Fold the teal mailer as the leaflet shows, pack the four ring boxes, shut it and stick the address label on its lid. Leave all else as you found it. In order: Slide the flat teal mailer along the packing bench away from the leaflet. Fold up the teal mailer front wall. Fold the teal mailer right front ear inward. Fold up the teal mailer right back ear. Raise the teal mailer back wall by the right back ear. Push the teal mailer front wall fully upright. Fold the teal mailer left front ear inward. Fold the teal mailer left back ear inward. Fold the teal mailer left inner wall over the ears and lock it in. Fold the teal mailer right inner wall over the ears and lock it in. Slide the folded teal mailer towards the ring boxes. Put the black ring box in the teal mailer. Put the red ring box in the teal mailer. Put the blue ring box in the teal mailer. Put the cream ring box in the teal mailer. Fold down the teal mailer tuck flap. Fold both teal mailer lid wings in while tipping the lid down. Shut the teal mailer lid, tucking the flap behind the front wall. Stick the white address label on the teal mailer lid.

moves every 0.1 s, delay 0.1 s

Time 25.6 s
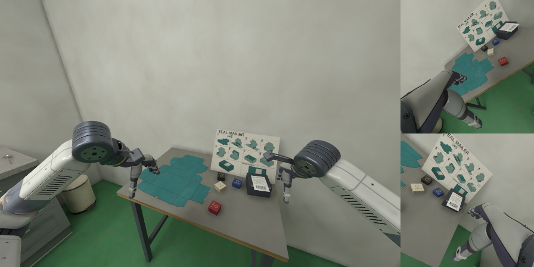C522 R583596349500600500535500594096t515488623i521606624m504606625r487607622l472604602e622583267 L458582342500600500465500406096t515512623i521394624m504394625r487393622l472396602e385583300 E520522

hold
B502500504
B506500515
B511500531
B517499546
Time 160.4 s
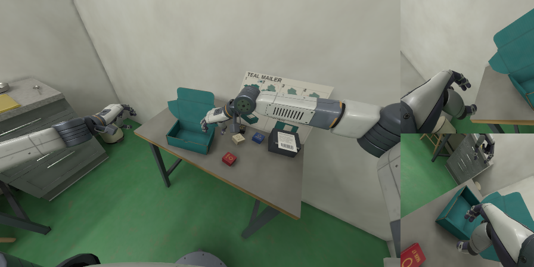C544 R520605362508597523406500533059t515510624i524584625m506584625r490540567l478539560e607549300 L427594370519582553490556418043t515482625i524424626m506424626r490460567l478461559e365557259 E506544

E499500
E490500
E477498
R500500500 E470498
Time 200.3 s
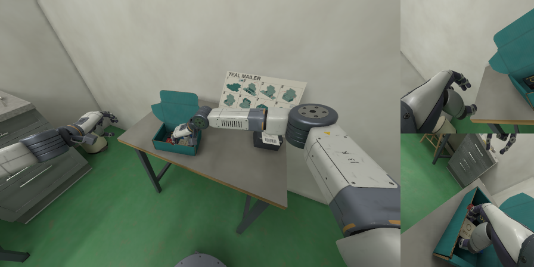C543 R483629366504599517402500522045t516518624i524578625m507578625r490543556l478542550e576560319 L411594360512582555499556417043t515482625i524424626m506424626r490460567l478461559e363557242 E500543

Rt501509499i499495500m499496500
R500501500t500503500i500498500m500499500
Rt500499500i500501500m501501500
R500501500t500497500i500503500m501503500
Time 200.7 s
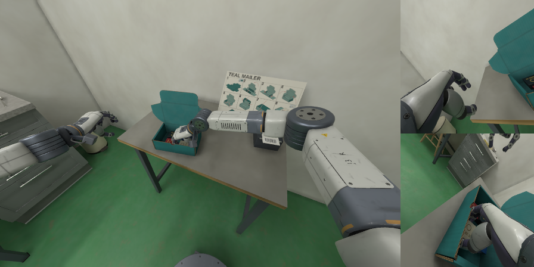C543 R483631366504599517402500522046t516517625i524578626m506578625r490543556l478542550e576561319 L411594360512582555499556417043t515482625i524424626m506424626r490460567l478461559e363557242 E500543

hold
hold
Rt500497500i500502500m500503500
Rt500496500m499501500r500500503l500498504
Rr500499504l500499503
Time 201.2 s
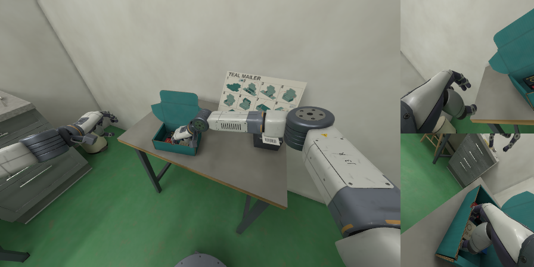C543 R483631366504599517402500522053t516514625i524582626m507582625r490543556l478542551e576562319 L411594360512582555499556417043t515482625i524424626m506424626r490460567l478461559e363557242 E500543

Rr500499503l501497504
R500499500r500497504l501499504
R500493500r500498504l501499504
R500486501
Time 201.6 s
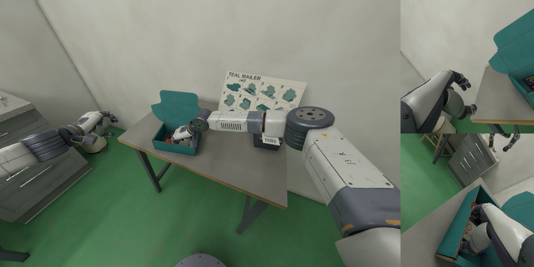C543 R483631365504599517402500522056t516511625i524582626m506582625r490540561l478539556e576562319 L411594360512582555499556417043t515482625i524424626m506424626r490460567l478461559e363557242 E500543

R502482505t499500500r500500502
R504483511r500500502l500500502
R508490519r500500502
R511496524r500500502
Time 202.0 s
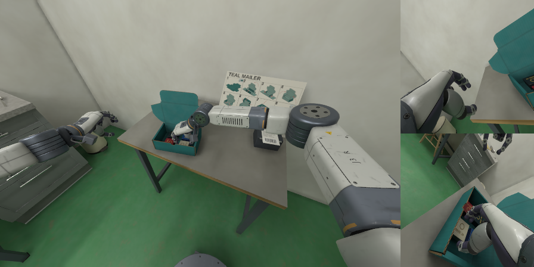C543 R485625368504599517402500522056t515511625i524582626m506582625r490540564l478539559e577559319 L411594360512582555499556417043t515482625i524424626m506424626r490460567l478461559e363557242 E500543

R518500518e507502498
R525500509
R532499499
R536500494t500499500 L503500499t500503500i500497500m500498500
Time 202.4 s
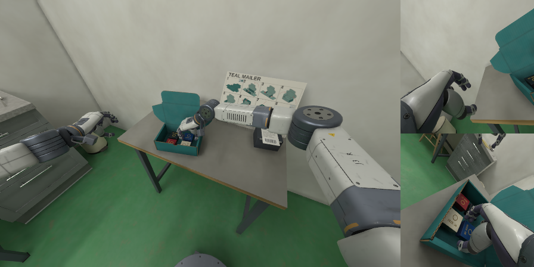C543 R492625374504599517402500522055t515512625i524582626m506582625r490540566l478539559e579561318 L411595360512582555500556417043t515482625i524424626m506424626r490460567l478461559e363557242 E500543

R537500492 L513497500500501501500
R535500493e530497490 L525494501499501501500t500505500i500495500m500495500
R530500494 L540491502499502502500t500505500i500496500m500495500
R522498495 L548490502498502502500t500505500i500495500m500495500
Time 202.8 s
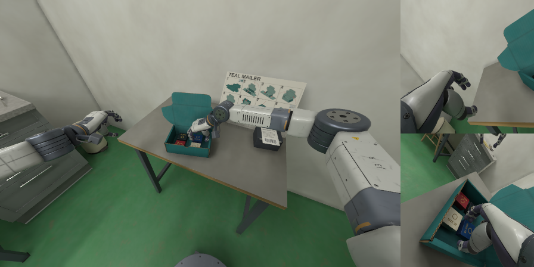C543 R505624371504598517402500522055t515512625i524582626m506582625r490540566l478539559e592560314 L417593360512583555498555417051t515486625i524420626m506420626r490460567l478461559e363558244 E500543

R509490493t500498500 L553489502498503502500t500506500i500495500m500495500
R499480491 L554488501498503502500i500495500m500495500
R495469487500501501500 L555488501499503502500t500506500i500494500m500494500
R499465484499502502500e512479494 L554489501499503502500t500505500i500495500m500495500e516498547
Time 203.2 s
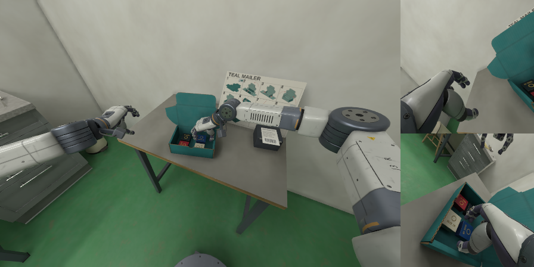C543 R508619368504599517402500522056t515511625i524582626m506582625r490540566l478539559e597558312 L438589360512584552493553416063t515492625i524414626m507414626r490460567l478461559e366559258 E500543

R514469480498505505500t500501500 L554489502498503502500t500507500i500493500m500493500
R530478477496508509500 L554488502498503502500t500506500
R541485476495510511500 L555488501498503502500t500507500i500493500m500493500
R544487475495510512500 L556488501498503502500t500506500i500494500m500494500e532493549
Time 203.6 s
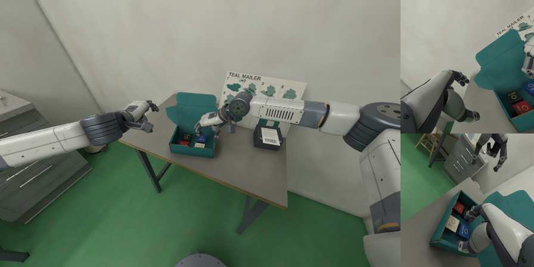C543 R515608360497599514405493529056t515511625i524582626m506582625r490540566l478539559e606552307 L458585361512586550489551415078t515500625i524407626m507407626r490460567l478461559e373558276 E500543

R544487475495510512500 L555488502499503502500t500507500i500493500m500493500e537491547
R544487475495510512500 L554489502499503502500t500506500i500495500m500494500e540490545
R544488476495510512500 L554489501499503502500t500506499i500495500m500494500e541490541
R543488476495510511500e536504450 L553488501498502502500t500505499i500496499m500494500e543487538
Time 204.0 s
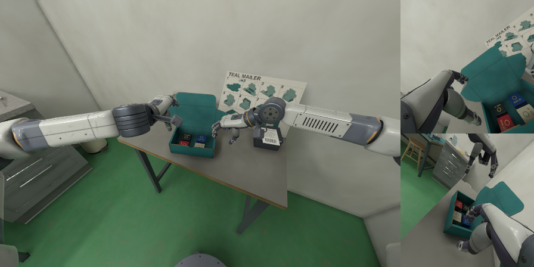C543 R531603350483598509412480543056t515511625i524582626m506582625r490540566l478539559e625554291 L479580361511587548484549414094t515508624i524398626m507399626r490460567l478461559e386555294 E500543

R536490480495508509500e527503458 L544490501498502502500i500497499
R526492485496506507500e518501467 L532492501
R513496492 L516497501500501501500
hold
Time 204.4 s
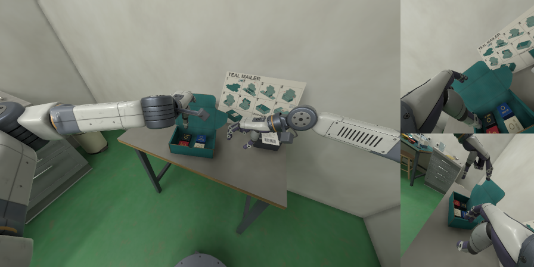C543 R543600343472596506419473553056t515511625i524582626m506582625r490540566l478539559e636556274 L495577361510588546481547414096t515512623i524395624m507394626r490460567l478461559e401551306 E500543

R500500500
hold
hold
hold
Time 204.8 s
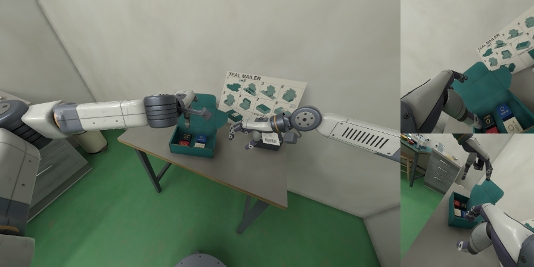C543 R544599343472596506420473553056t515511625i524582626m506582625r490540566l478539559e637556272 L496576361510588546481547414096t515512623i524394624m507394626r490460567l478461559e403550307 E500543

L500500500t501500500i500499500
L500500500t518490503i500493497m500497499r500501501
Lt546464498i501480490m499485497r500500517l500501504
Lt559434481i502470481m499473492r497473548l497492529
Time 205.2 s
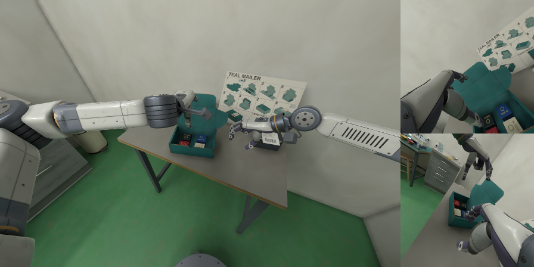C543 R544599343472596506420473553056t515511625i524582626m506582625r490540566l478539559e637556272 L496576361510588546481547414096t524508625i524392623m507392625r490460567l478461559e403550307 E500543

Lt540413461i503467474m498464484r492421546l488457544
Lt501417454i502480482m498472483r493402516l481425527
Lt482446468m499481485r496424488l481428501
Li500496495m499491491l494457485
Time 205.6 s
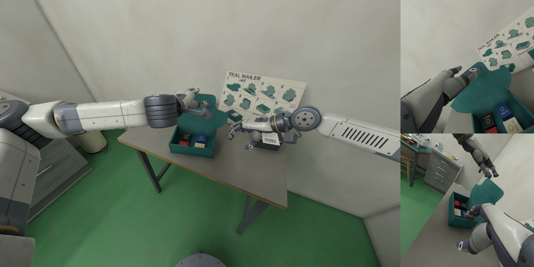C543 R544599343472596506420473553056t515511625i524582626m506582625r490540566l478539559e637556272 L496576361510588546481547414040t574412583i526360602m505354609r483377614l463408604e403550307 E500543

Lt489492497m500495495r500490491l499483487
Lt493496499r500494493l501493493
Rt516507501i501510499m500505501r500500502 Ll500495495
Rt543530493i502528494m500520501r500500516l501498505 Lt497498499r500497497l500498498
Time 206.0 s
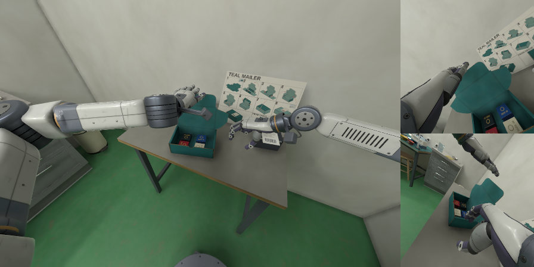C543 R544599343472596506420473553056t515512625i524583626m506582625r490540566l478539559e637556272 L496576361510588546481547414029t557397575i526360601m504347602r483357599l460379587e403550307 E500543

Rt554553477i503549482m499545496r496526548l497507528 Lt501500499
Rt538569460i502548474m498559481r493577547l487542544
Rt500568455i501532478m498549476r492598518l479577524
Rt486544468r496577489l483576498 Lt499499500
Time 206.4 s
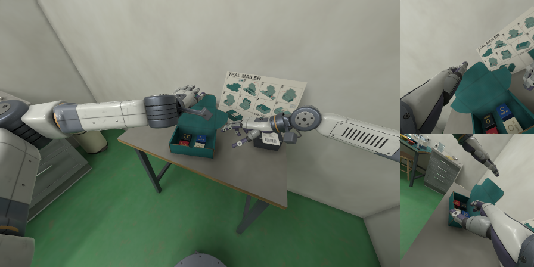C543 R544599343472596506420473553049t575571597i526634606m505635617r485585621l469557599e637556272 L496576361510588546481547414028t557397574i526360601m504347602r483355597l460377585e403550307 E500543

Rt485521486i500505494m500511490l494546483
Rt492506497r500511491l500514490
R499502500t496502500r500507493l501505495 L500500502t500500499
R496510500501502500500t497501500 L502503512500499500500t499500500
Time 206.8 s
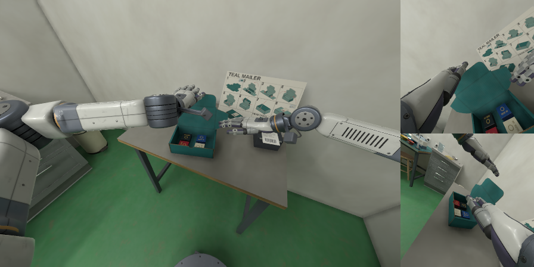C543 R544599343472596506420473553030t558603575i527643597m505654602r482641602l459620588e637556272 L496576361510588546481547414028t557396574i526360601m504347602r483355597l460377585e403550307 E500543

R492520500502504499500 L503506525500498500500t499500500
R487532499502507498500 L505509539500497500500
R484539499503508497500i500500501 L506511544501497500500t498499500
R482543498504509497500 L505516534501497500500
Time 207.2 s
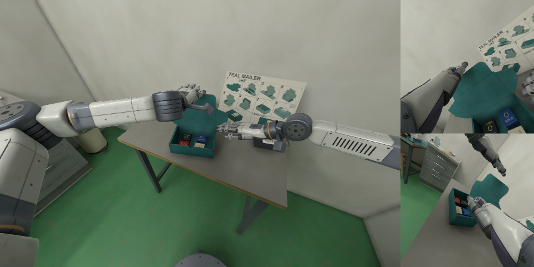C543 R541608343474596510423473557030t555604575i527643596m505654602r482645597l460623585e636557274 L497579372509588546483547413028t556397574i526360601m504347602r483355597l460377585e406552309 E500543

R482543498504509497500 L502519518t501500500e508509505
R483540498504508498500 L501514506e503505502
R485536499503507498500 Lt501500500
R492530500i500500499
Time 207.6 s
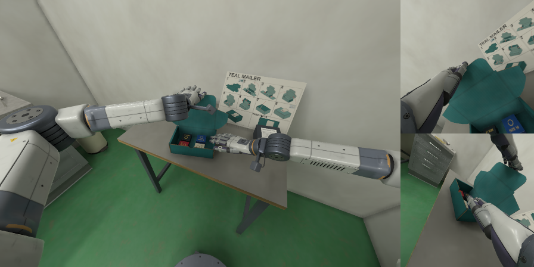C543 R534624342479596517428473564030t555604575i527643597m505654602r482645597l460623585e633564279 L498585379508588547485548413028t557396574i526360601m504347602r483355597l460377585e410556311 E500543

R497524501 L500500499
R501519501501500500500 L499504494501500499500t501501500
R500518500i500501500 L498510489503500499500
R500515500m500501499 L497515484507500499500t499500500
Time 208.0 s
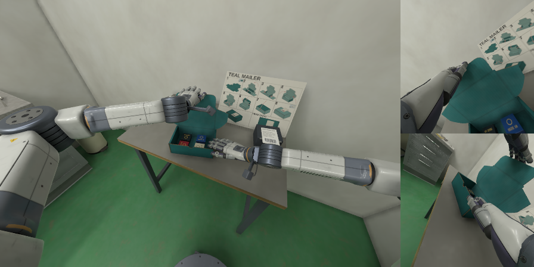C543 R532632343479596520430471565030t555604575i527643596m505654601r482649592l460623585e630572281 L498585378508587548485549414028t556396574i526360601m504347602r483355597l460377585e409556311 E500543

Rr500494507 L496520483510500499500
Ri501500500m500498502r501493510 L496526483512500498500t499499500i501498497
R501508500m500497504r501492511 L497529487511500498500i501499498e494525494
Rm500497504r501491511 L498525492506500499500i501500499l500501501
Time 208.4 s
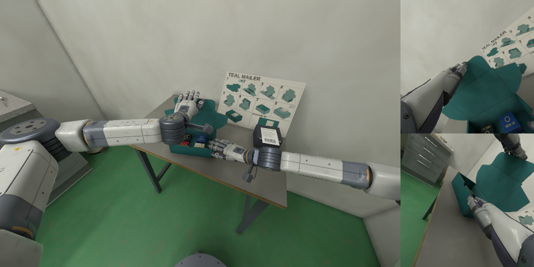C543 R532634343478595522430469565033t555604575i527645595m504657598r482651590l460623585e631574281 L497590372511578561487562423030t556396574i526355595m504347602r483355597l460375583e406563310 E500543

Ri500499501m500496505r501492510 L499519499501500500500l500503503
Rr501491510 Lt501500500i501502502l501504505
Ri499499501m501496505r501491511
Ri499498502m501495505 Li502503502l500503504
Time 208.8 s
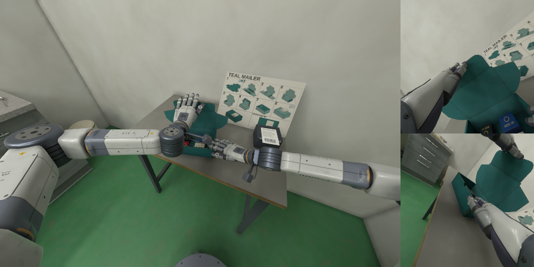C543 R533633343478595522430469565032t555604575i527644596m504656599r481650591l460623585e631574281 L497592370512573567487568428031t557396574i526353592m504347602r482355597l460374581e405567309 E500543

Ri500499501m501495505r502487514 L500516504496500500500i502503502l500504505
Rm501494506r502489513 L500521503499500500500i502503502l500505506
Rm501494505r503488513 L499526502501500500500t499500500i502502501l500506507
Rm501494506r503485516 L499529501502500500500i502502501
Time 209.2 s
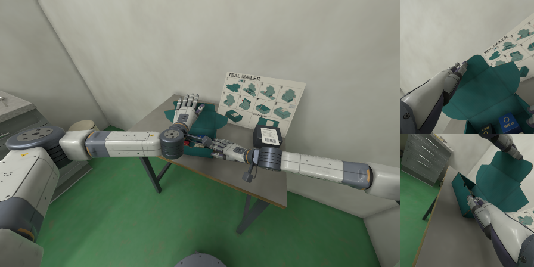C543 R533633344478595522430469565030t555604575i527643597m504653602r481649592l460623585e631574281 L497593370512571569488570430032t557396574i527352591m504347602r482354596l460374581e405569309 E500543

Rm501494506 L500526503500500500500i502502500r500501502
Rm501496504r503484517 Li501501499r500500501l501506507
Rm500496505r502485515 L500506502i500500498
Rr502485516 Li499501502r500499498
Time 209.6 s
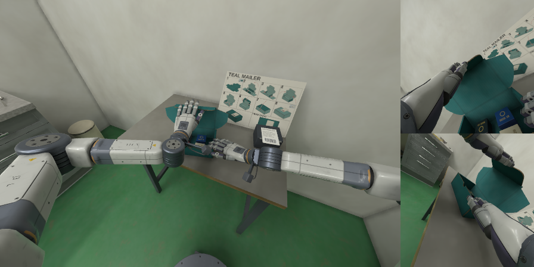C543 R532633343478595523430468564028t555604575i527643597m505650604r482648593l460623585e631574280 L496599369512569571487572432030t556396574i529355593m504347602r483355598l460378585e405574307 E500543

Rr503484516 Li498502504
Rm500497504r503484516
Rm500498503r503482517 L501503503499500499500r500499498l500503503
Rm499499502r503482517 Lr500499498l500502502
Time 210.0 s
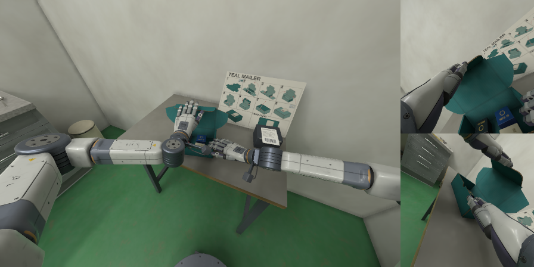C543 R532633343478595523430468564029t555604575i527643597m505652604r482647594l460623585e631574280 L496599369512569571487572432029t556396574i527357597m504347602r483356599l460379587e405574307 E500543

Rm499499501r503482517 L501508504501500499500r500499499
Rr503481517 L500518505506500499500r500498497l500501501e503510499
Rr503481518 L501527508510500498500l500501501
L502529512513500497500r499498497l500501501
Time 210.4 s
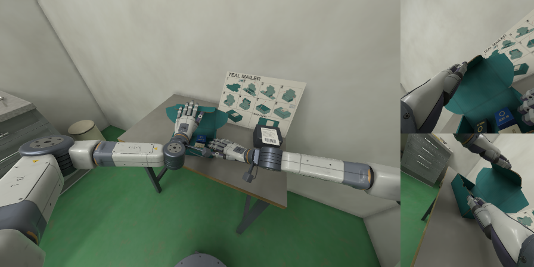C543 R532633343477595523430468564029t555604575i527643597m505652603r482647595l460623585e631574280 L496602370512565575489576436029t556396574i527357597m504347602r483356600l460379587e405575307 E500543

Rm499499500r503480518 L503527515514500497500
Rm499500500r503479519 L503525517516501497500r499498496l500501501
R503509498494502499500 L501520510513501497500r499497496l500501501
R506503496493504502500r503478520 L499511493507501498500r500497495l500501501
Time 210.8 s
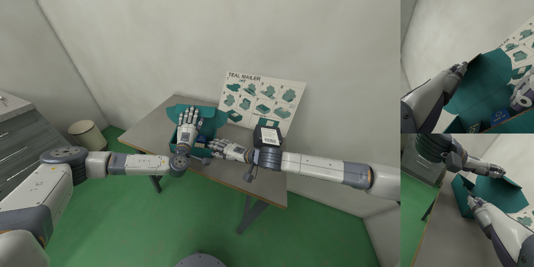C543 R532633343477595523430468564029t555604575i527643597m504652603r482647595l460623585e631574280 L497610375515548587491588453029t556396574i527357597m504347602r482356600l460378586e409585306 E500543

R511496494492506506500 L495501475r500498495l500501501e491502494
R516488492491509510500m500501499r501478519 L492495461499500499500r499497494e485500491
R517481491491510513500 L489491462497501496500r499497495l500501501e481497489
R515475492493511515500r498511490 L486490475494503492500r500500501
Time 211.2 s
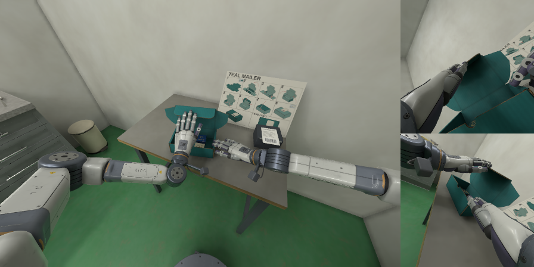C543 R536629340469593519440466572030t555604575i527643597m504653602r485626614l460623585e634573274 L495610364516545588493589456029t556396574i527356596m504347602r482354595l460378586e407588303 E500543

R513475494494511516500r498517486 L482490489491504488500r501502504l500499499
R510480498494510516500r498517485 L481490498489505485500r501503504
R508483504495510516500 L480490501489506484500
R504485509495511516500r499504496 L480489502489506484500l500499499
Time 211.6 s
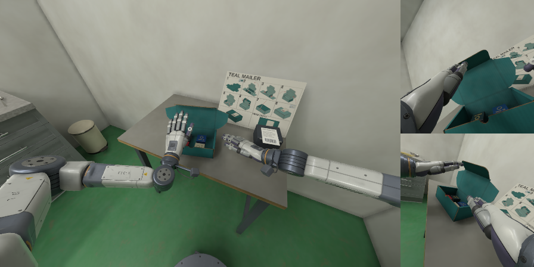C543 R540620339452586517459461582030t555604575i527643597m504653602r483642600l460623585e639571264 L489607360529552581504584445029t556396574i527357597m505347602r482355598l460378586e397585297 E500543

R501487512495511515500 L480490502489506485500e473483481
R500488513495511515500 L480489501489506484500e474482480
R500488514495510516500 L480490501489506484500
R500488513495511516500 L480490502489505484500
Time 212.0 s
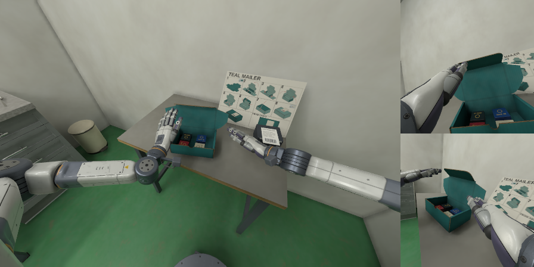C543 R540614343438576520479460589030t555604575i527643597m504653602r482645597l460623585e639575261 L482603360546555570516572433029t556396574i527357597m505347602r483355597l460377585e386579290 E500543

R500488513495511516500 L481491503488505485500
R499489512496511515500 L482492505488506485500
R500489513496511516500e494519498 L483491508489506484500
R500488513495511516500e493520498 L484492511489506484500
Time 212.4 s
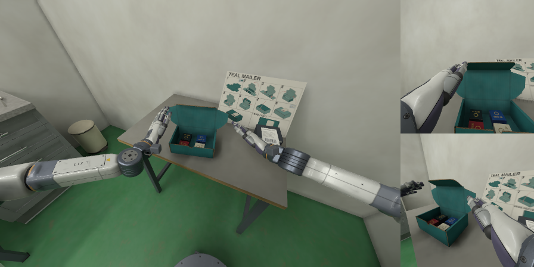C543 R540609348427563525501464593030t555604575i527643597m504653602r482645597l460623585e638582260 L476599361562554557523557421029t556396574i527357597m505347602r483355597l460377585e378574281 E500543

R500488513495511516500e492521499 L486493513489505484500
R499489513495511516500e490525498 L487493515489505485500
R499489513496511516500e488526499 L489495517489506484500
R499488513495510516500e487526500 L491495520489506485500
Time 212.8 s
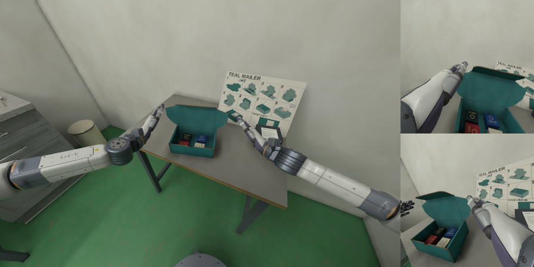C543 R539604353419548533521472594030t555604575i527643597m504653602r482645597l460623585e635590259 L471596365576547544527539412029t556396574i527357597m505347602r483355597l460377585e375571276 E500543

R499488512495510516500e485527500 L491496522488506484500e502505502
R499489512495511515500e483527501 L493495523489505485500e504507505
R498489512495511515500e481527502 L492496524489505484500e505507507
R498488512495511516500e479527504 L493496523489505485500e506502510
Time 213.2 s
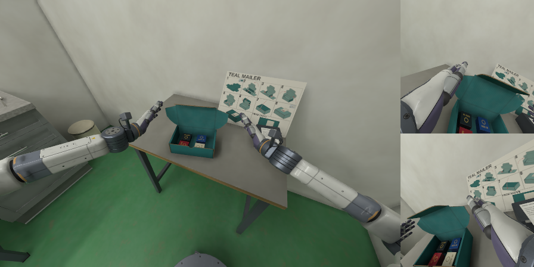C543 R539599358416533542539485591030t555604575i527643597m504653602r482645597l460623585e629600259 L468594373588535531526519405029t556396574i527357597m505347602r483355597l460377585e375572277 E500543

R498488512495511516500e478527505 L493496524488505484500
R499488512496511516500e476527506 L493496523489505485500
R498489513496510515500e474525507 L493496524489506484500
R497489513495509515500e474522509 L493496523489506485500e511485519
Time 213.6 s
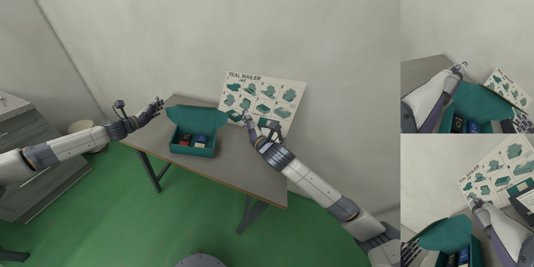C543 R538594364417518552553500585030t555604575i527643597m504653602r482645597l460623585e621610261 L466591382596520520521499402029t556396574i527357597m505347602r483355597l460377585e378571281 E500543

R494490517496505513500e478514514 L495496519491504487500e510484518
R490493522497498509500e487501521 L496497511495502493500e506489510
R487496525498492505500e497489525
R487498523499490502500e503483524
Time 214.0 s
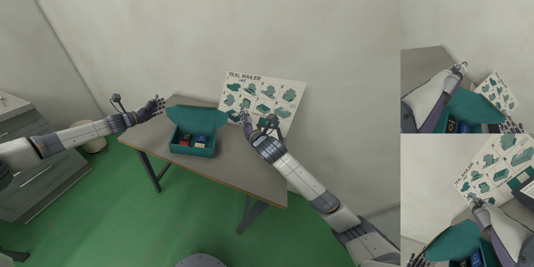C543 R536590371416508554555513583030t555604575i527643597m504653602r482645597l460623585e613616266 L464590388599507513514487402029t556396574i527357597m505347602r483355597l460377585e381566287 E500543

R491500517500492500500
R496500509
R499500502500498500500
hold
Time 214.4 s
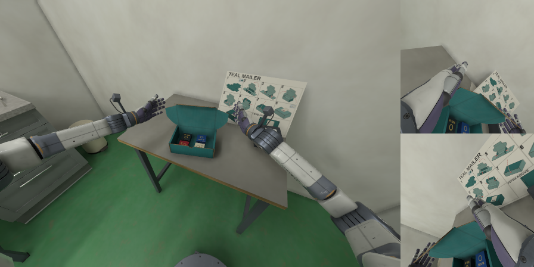C543 R532590376412508546547514587030t555604575i527643597m504653602r482645597l460623585e614610273 L464590388599508514514486402029t556396574i527357597m505347602r483355597l460377585e381566287 E500543

hold
R490500503502501500500 L510501500502500499500
R481501506504501500500 L520501500503500498500
R476501506505500500500 L526502499504500498500
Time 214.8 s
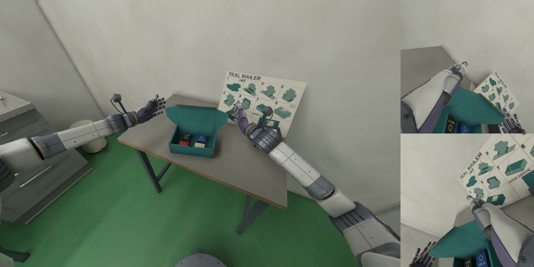C543 R530590377412507546547513587030t555604575i527643597m504653602r482645597l460623585e613611274 L466590388599507514514488402029t556396574i527357597m505347602r483355597l460377585e381567288 E500543

R480501504504500500500 L522501499503500499500
R485501498 L516501494
R489501493 L510500490
R492502488 L504501487501500500500
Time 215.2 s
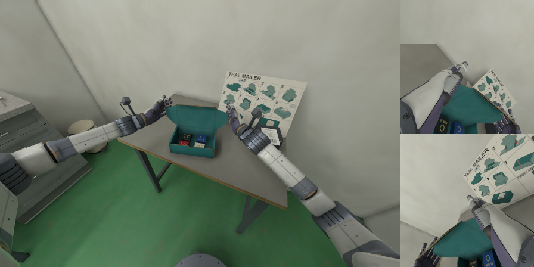C543 R523590378412505547547509588030t555604575i527643597m504653602r482645597l460623585e605616276 L474590386599505514514491401029t556396574i527357597m505347602r483355597l460377585e384574289 E500543

R493502486500501500500 L502502486501499500500
R489502487500505500500 L506503484500496500500
R486502489500509500500l500499501e472521492 L509502484500492499500
R488501493500508500500 L508501488500493499500
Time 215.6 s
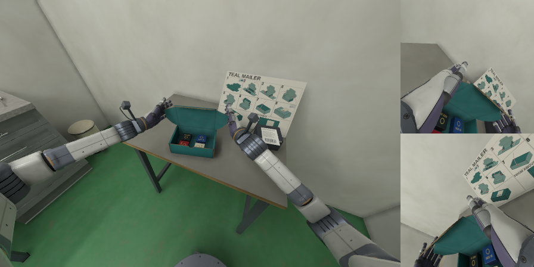C543 R520591373414505550551508586030t555604575i527643597m504653602r482645597l460625583e601620273 L475591381598506517518492402029t556396574i527357597m505347602r483355597l460376583e382578285 E500543

R493500496 Ll500503503
Ll500503504
Rl500497504
Ll499503503
